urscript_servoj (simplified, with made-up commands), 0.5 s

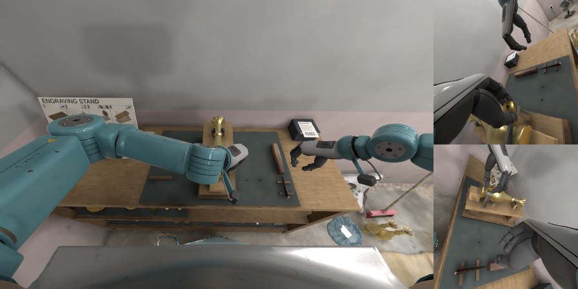R joints 109 84 -128 126 85 -35 -11, 363 -291 202, 0 0 -100, 65 76 0, 16, tips 16 31 124, 24 62 125, 7 62 125. L joints 75 16 -95 123 26 -79 66, 360 -58 210, 18 1 -98, -71 69 -12, 22, tips 16 -27 124, 24 -64 125, 6 -65 125. Torso joints 413. Base. Head 0 52. Camera 112 0 642, 61 0 -79, 0 -100 0
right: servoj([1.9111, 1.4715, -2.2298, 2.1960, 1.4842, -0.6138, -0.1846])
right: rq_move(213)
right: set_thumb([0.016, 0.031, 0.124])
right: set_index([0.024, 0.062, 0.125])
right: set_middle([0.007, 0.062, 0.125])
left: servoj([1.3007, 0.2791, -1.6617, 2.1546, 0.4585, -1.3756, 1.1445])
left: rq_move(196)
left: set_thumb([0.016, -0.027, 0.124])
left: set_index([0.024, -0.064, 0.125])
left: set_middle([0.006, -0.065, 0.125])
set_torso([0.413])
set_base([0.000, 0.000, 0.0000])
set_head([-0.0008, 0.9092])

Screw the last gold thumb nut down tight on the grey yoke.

right: servoj([1.9134, 1.4722, -2.2284, 2.1993, 1.4817, -0.6176, -0.1803])
right: rq_move(212)
right: set_thumb([0.015, 0.030, 0.124])
left: servoj([1.6367, 0.3344, -1.8695, 1.9400, 1.2898, -0.6612, -0.0090])
left: rq_move(236)
left: set_thumb([0.017, -0.045, 0.119])
left: set_index([0.023, -0.055, 0.123])
left: set_middle([0.006, -0.057, 0.122])
